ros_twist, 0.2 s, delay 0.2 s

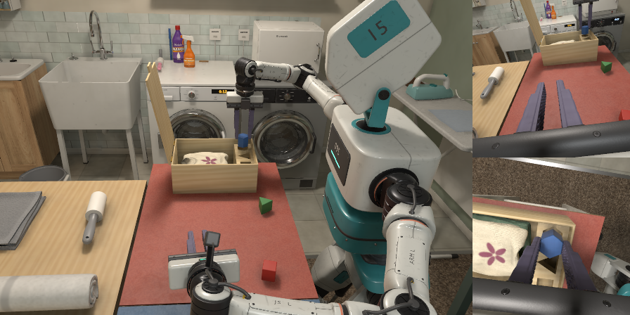R 397 -356 152, 0 1 -100, -100 -7 0, 37. L 512 268 204, 17 -94 -31, -98 -17 0, 20. Base. Camera 446 893 773, -2 -87 -50, -100 0 3

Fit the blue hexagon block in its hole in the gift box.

right_twist: {linear: {x: -0.002, y: 0.005, z: -0.012}, angular: {x: 0.00, y: 0.00, z: 0.00}}
right_gripper: {position: 0.032}
left_twist: {linear: {x: 0.000, y: 0.000, z: 0.000}, angular: {x: 0.00, y: 0.00, z: 0.00}}
left_gripper: {position: 0.020}
cmd_vel: {linear: {x: 0.000, y: 0.000}, angular: {z: 0.00}}
